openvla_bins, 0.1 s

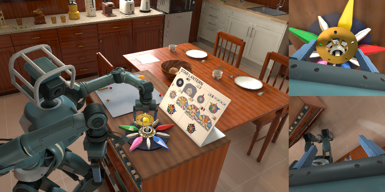R -149 232 788, -3 84 55, -1 55 -84, 110. L 3 129 1310, -4 83 56, 100 0 6, 103. Base. Camera 911, 2 -83 -55

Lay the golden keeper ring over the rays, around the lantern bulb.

128 128 128 128 128 128 255 132 136 121 128 128 128 216 128 128 128
